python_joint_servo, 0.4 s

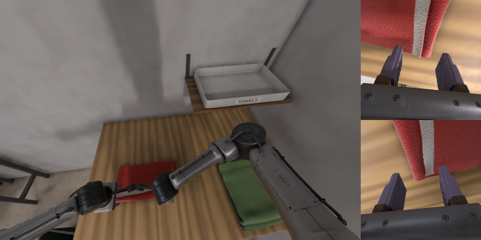R joints 74 12 -109 115 59 -80 25, 343 22 72, 13 -1 -99, 99 -8 13, 54. L joints 46 60 -78 129 50 -80 155, 363 251 72, 13 -1 -99, -99 8 -13, 54. Torso joints 342. Base. Camera 233 -14 724, 59 -11 -80, -19 -98 0
right.servo_j([1.295, 0.207, -1.910, 2.011, 1.028, -1.397, 0.435])
right.gripper.move(0.054)
left.servo_j([0.807, 1.046, -1.354, 2.256, 0.874, -1.403, 2.706])
left.gripper.move(0.054)
torso.move(0.342)
base.move(0.000, 0.000, 0.000)

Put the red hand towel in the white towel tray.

right.servo_j([1.311, 0.193, -1.891, 2.026, 1.046, -1.423, 0.449])
left.servo_j([0.821, 1.043, -1.341, 2.284, 0.888, -1.434, 2.723])
